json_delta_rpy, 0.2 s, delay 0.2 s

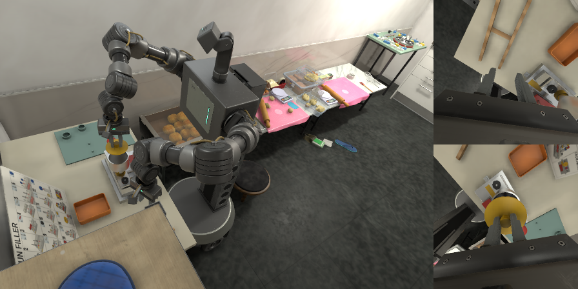R 509 1 290, 0 0 -100, 94 -33 0, 20. L 487 254 202, 0 0 -100, 43 -90 0, 41. Base. Camera 684 779 1118, -48 -52 -71, -83 53 17

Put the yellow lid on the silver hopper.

{"right": {"position": {"x": 0.5, "y": -0.2, "z": -10.1}, "grip": 0.01}}
